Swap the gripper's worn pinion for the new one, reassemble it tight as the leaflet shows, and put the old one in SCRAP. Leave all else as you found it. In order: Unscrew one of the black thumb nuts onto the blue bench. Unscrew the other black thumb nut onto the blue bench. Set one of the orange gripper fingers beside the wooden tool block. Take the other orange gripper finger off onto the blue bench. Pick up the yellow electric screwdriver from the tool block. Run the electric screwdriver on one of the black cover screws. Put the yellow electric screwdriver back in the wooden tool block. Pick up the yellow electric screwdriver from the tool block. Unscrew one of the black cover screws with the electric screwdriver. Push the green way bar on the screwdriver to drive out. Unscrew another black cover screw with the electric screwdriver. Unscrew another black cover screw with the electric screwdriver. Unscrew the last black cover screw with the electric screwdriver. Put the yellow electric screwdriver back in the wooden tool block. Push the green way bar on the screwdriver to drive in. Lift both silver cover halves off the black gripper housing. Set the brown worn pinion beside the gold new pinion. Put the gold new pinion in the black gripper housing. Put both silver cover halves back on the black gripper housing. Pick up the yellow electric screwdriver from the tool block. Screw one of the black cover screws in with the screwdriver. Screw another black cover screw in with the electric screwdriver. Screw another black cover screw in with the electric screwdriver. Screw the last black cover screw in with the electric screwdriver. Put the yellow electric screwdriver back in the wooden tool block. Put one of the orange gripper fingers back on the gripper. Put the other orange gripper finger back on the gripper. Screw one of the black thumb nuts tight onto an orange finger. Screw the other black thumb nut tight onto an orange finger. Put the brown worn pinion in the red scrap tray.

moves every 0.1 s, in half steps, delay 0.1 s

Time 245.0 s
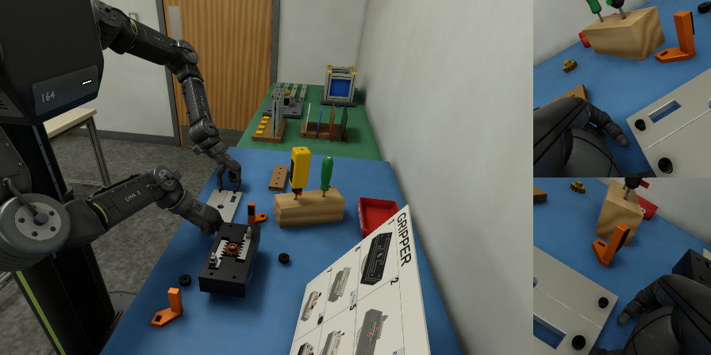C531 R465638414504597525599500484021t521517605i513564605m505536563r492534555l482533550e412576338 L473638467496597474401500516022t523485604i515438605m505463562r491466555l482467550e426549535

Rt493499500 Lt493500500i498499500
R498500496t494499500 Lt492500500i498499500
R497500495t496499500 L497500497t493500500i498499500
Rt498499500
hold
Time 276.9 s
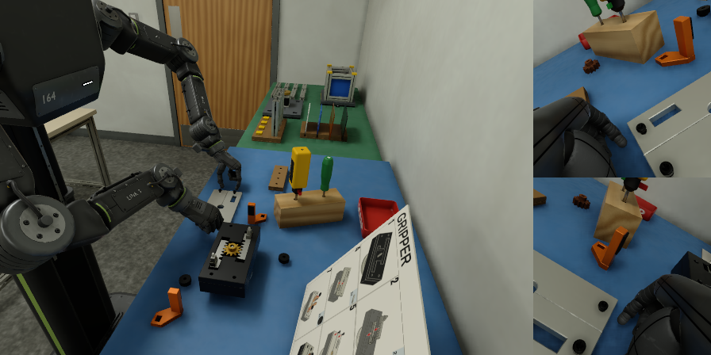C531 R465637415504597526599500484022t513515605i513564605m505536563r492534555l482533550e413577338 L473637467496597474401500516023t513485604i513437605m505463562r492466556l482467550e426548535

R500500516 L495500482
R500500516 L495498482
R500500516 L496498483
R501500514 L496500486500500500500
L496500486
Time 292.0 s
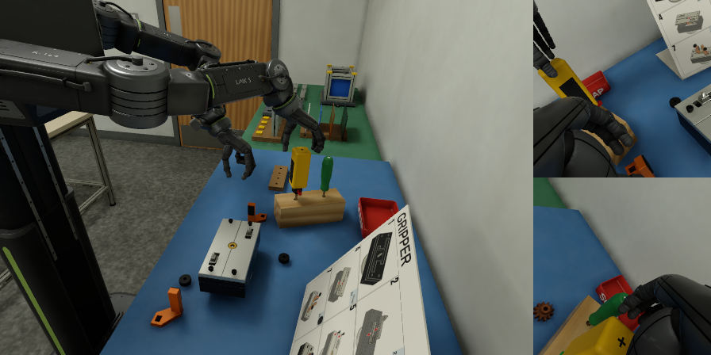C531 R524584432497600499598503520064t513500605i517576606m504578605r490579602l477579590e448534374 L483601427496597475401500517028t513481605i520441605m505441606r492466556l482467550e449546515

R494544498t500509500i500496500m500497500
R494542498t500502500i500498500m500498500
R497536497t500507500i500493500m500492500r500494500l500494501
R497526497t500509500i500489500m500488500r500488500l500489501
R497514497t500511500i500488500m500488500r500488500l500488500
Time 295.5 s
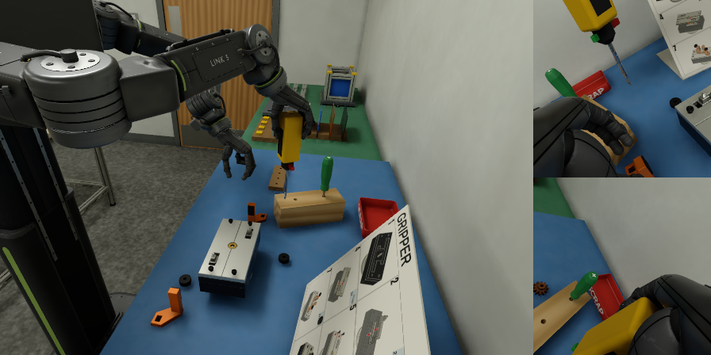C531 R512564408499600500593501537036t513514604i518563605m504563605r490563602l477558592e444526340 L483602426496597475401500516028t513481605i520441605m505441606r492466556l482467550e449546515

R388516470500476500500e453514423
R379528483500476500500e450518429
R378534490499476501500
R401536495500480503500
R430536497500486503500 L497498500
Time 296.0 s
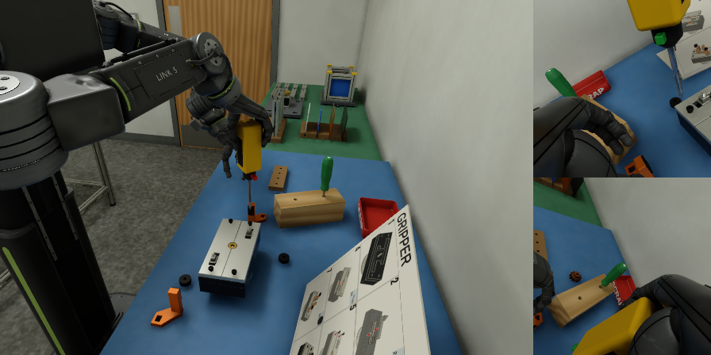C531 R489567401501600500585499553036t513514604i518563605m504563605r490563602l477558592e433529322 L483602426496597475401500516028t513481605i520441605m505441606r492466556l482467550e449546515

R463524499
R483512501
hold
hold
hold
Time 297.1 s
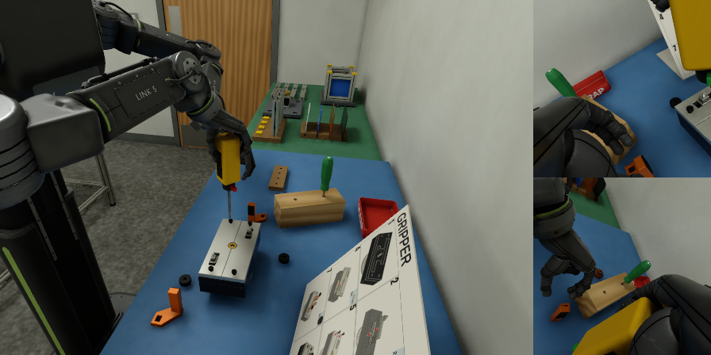C531 R480574401499600499581501558036t513514604i518563605m504563605r490563602l477558592e429533319 L483601426496597475401500516028t513481605i520441605m505441606r492466556l482467550e449546515

R499516499
hold
Rt500532490r500496499
R500516497
hold
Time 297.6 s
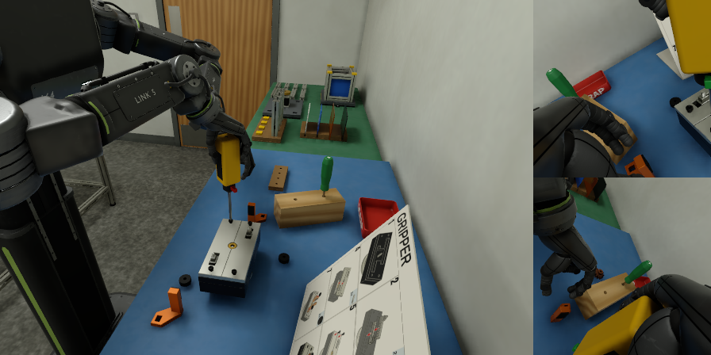C531 R480575401500600499581501559036t512514604i518563605m504563605r490563602l477558592e429534319 L483601427496597475401500516028t513481605i520441605m505441606r492466556l482467550e449546515

hold
Rt504532489r500496500
hold
hold
R497516497
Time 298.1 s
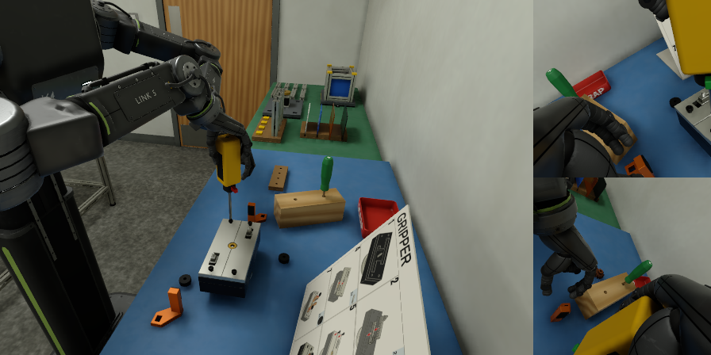C531 R480575401500600499581501559036t512515604i518563605m504563605r490564602l477558592e429534319 L483601427496597475401500516028t513481605i520441605m505441606r492466556l482467550e449546515

hold
hold
hold
hold
R500514497
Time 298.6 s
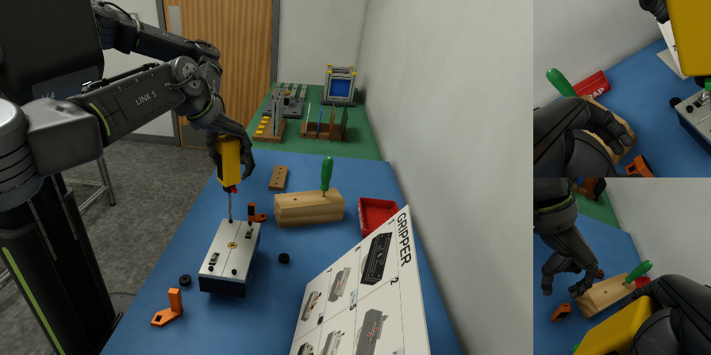C531 R480576401500600499581501559036t513515604i518563605m504563605r490563602l477558592e429534319 L483601427496597475401500516028t513481605i520441605m505441606r492466556l482467550e449546515

Rt501532490
R497516497
hold
hold
hold
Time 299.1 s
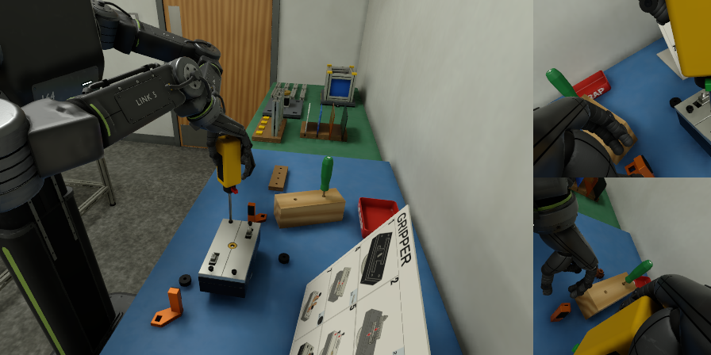C531 R480576401500600499581501559036t512515604i518563605m504563605r490564602l477558592e429534319 L483601427496597475401500516028t513481605i520441605m505441606r492466556l482467550e449546515

hold
hold
R498516496
hold
hold
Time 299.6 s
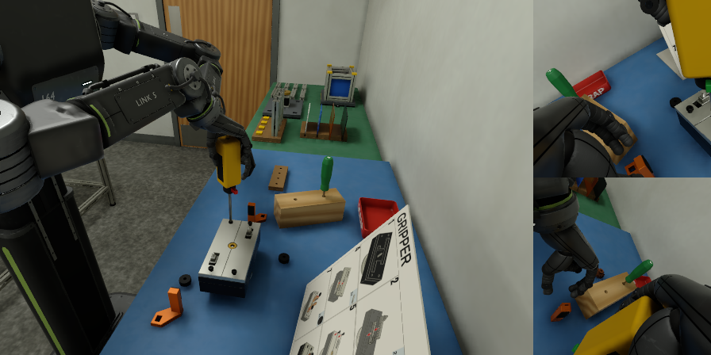C531 R480576401500600499581501559036t512514604i518563605m504563605r490564602l477558592e429534319 L483601427496597475401500516028t513481605i520441605m505441606r492466556l482467550e449546515

Rt504532489
hold
Rt515534490i499487496r499494499
hold
R500512497t522535490i498490497
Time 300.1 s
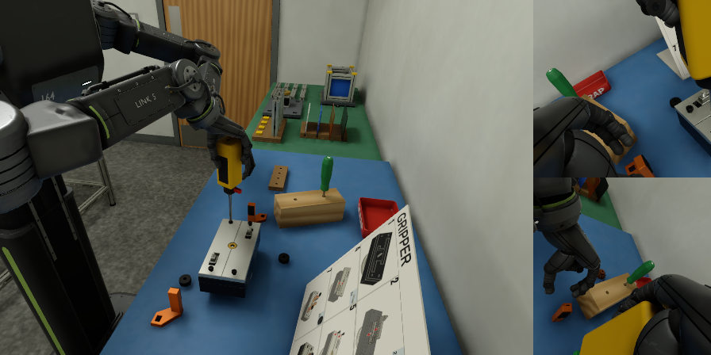C531 R480577401500600500580500560035t500514602i519558605m505564605r490568603l477558592e429535319 L483601427496597475401500516028t513481605i520441605m505441606r492466556l482467550e449546515

Rt524535490
R500512497t525535489m497488497
hold
Rt526536488
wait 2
R498510496499482501500
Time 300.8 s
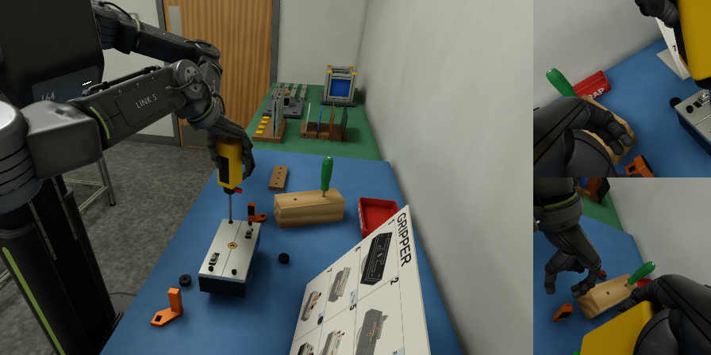C531 R480577401500600500579500561035t501514603i519559604m505564605r489568603l477558592e429535319 L483601427496597475401500516028t513481605i520441605m505441606r492466556l482467550e449546515

R496508496499458501500
R496506496499440501500
R494502498500434500500t522535488i498486497
R494500498500432500500
R494498500501436501500t514534488i498482496m499489497r501495499
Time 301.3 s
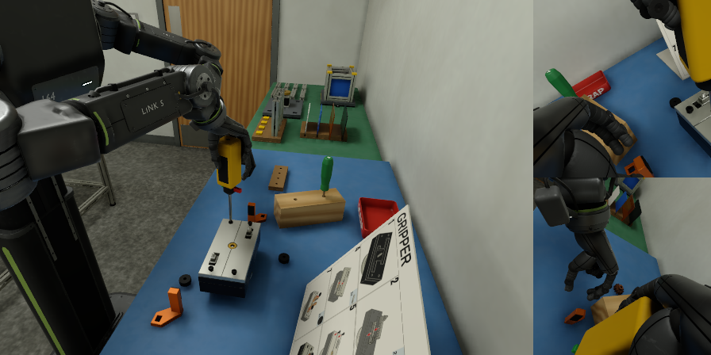C531 R480577400500600499556501583036t513514604i518562605m503564605r488565602l477558592e429533318 L483601426496597475401500516028t513481605i520441605m505441606r492466556l482467550e449546515

R494498500501456501500t509533489
R496498502500478500500t504531490i499480495m500491498r501496500
Rt500530490
Rt498530490m501492498r500497500
Rt497530490r500497499
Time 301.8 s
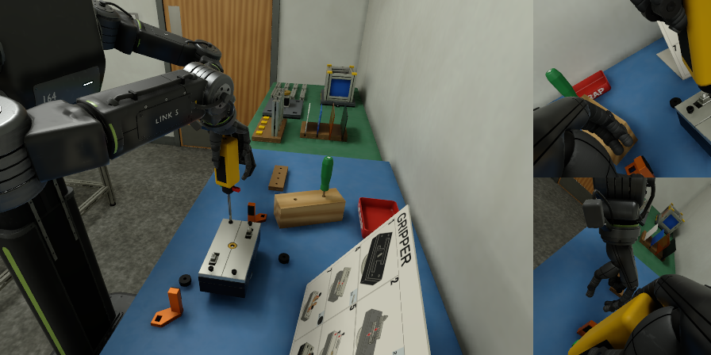C531 R480576400500600499528501596034t523516604i516564605m502562605r490560602l477558592e430534319 L483601426496597475401500516028t513481605i520441605m505441606r492466556l482467550e449546515

R499496499t496530490
R497474497
R497450489500504500500t495530490e498470490
R492440458500520500500t494531490
R485450420500540500500
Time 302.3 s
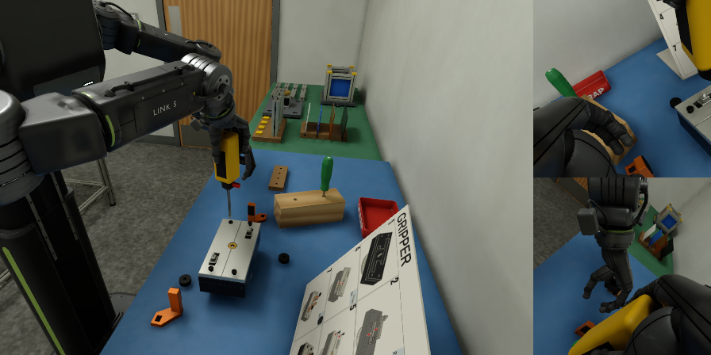C531 R479572399500600499529501596035t520516604i515564605m502562605r489560602l477558592e429532319 L483602426496597475401500516028t513481605i520441605m505441606r492466556l482467550e449546515

R479464391500556500500t494531489m502491497
R478474377500564500500
R479492369500566500500
R481510374500564500500t496531489i502480495
R483530399499552501500
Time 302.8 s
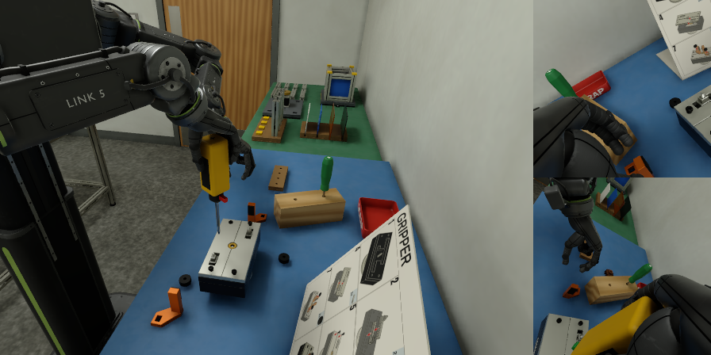C531 R476566375500600499567501574036t515515604i516564605m503563605r489562602l477558592e413526304 L483601426496597475401500516028t513481605i520441605m505441606r492466556l482467550e449546515

R488540433499536501500e450500477
R492532466499520501500i500483495r501495499e477500490
hold
hold
hold
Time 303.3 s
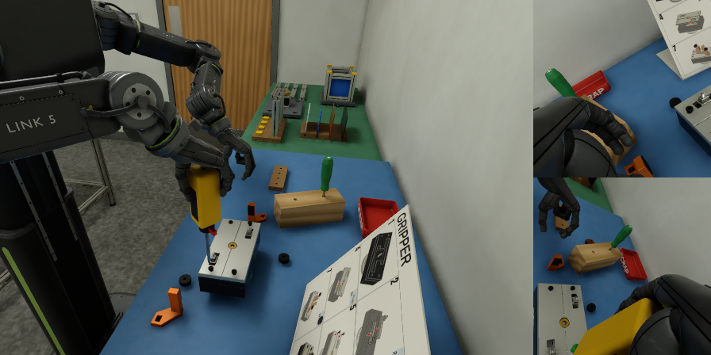C531 R474572363499600500581501558036t511514604i518562605m504563605r490564602l477558592e401526298 L483601426496597475401500516028t513481605i520441605m505441606r492466556l482467550e449546515

hold
R497498500499500499500
R496500502498500496500
R496502502497500495500
R497504503
R497510503
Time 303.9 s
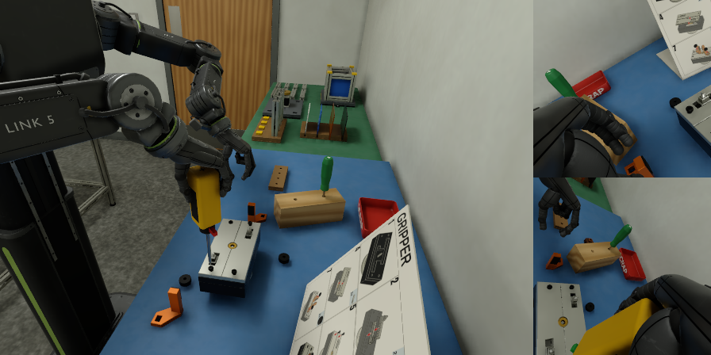C531 R474573363501600498581500558036t511514604i518562605m504563605r490564602l477558592e401527298 L483601426496597475401500516028t513481605i520441605m505441606r492466556l482467550e449546515

R497514503499500499500t503533489i499484496
R496518502
R497518500
R497516500
hold
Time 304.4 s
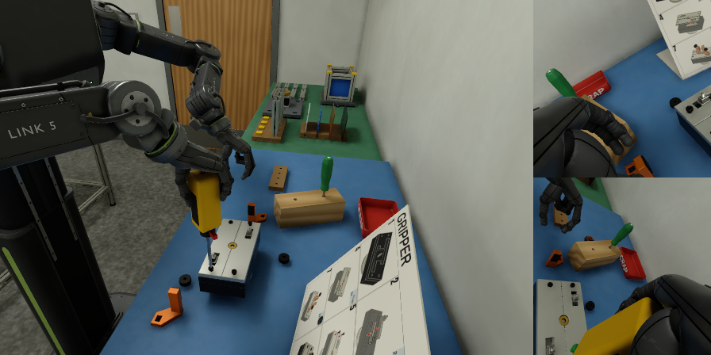C531 R474575363502600497581500558036t511514604i518562605m504563605r490564602l477558592e401528298 L483601426496597475401500516028t513481605i520441605m505441606r492466556l482467550e449546515

hold
R500516497
hold
hold
hold
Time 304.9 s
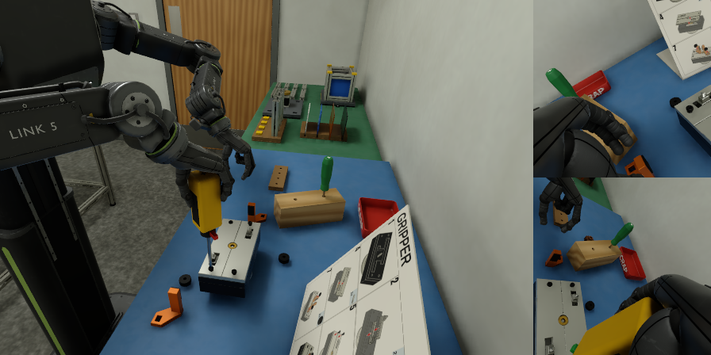C531 R474575363502600497581500558036t511514604i518562605m504563605r490564602l477558592e401528298 L483601427496597475401500516028t513481605i520441605m505441606r492466556l482467550e449546515

hold
R497516500t504533490
hold
hold
R497516497
